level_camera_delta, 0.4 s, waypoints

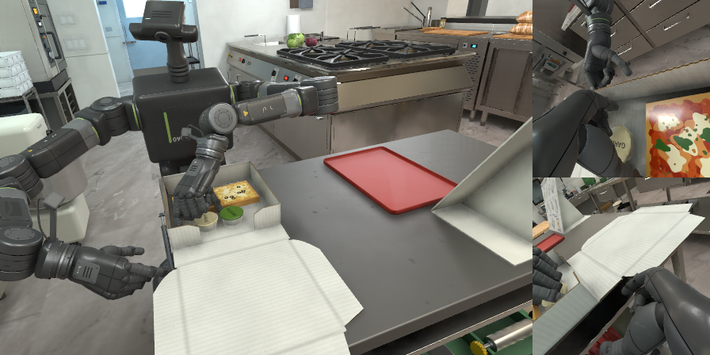R -253 434 510, 50 52 69, 78 7 -62, 51, tips 15 2 124, 15 92 125, 6 44 74, -10 40 66, -22 39 60. L -170 410 611, 12 99 -10, 61 0 79, 71, tips 15 12 123, 16 -106 124, 6 -43 74, -10 -41 66, -22 -39 59. Base. Camera 1279, -3 46 89, 100 6 0

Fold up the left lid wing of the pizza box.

R521498506500499500499t501500500i500500500m500500501r500500500l500500500 L496513497500500500501t500500500i499500500m500500500r500500499l500500500 B500500500
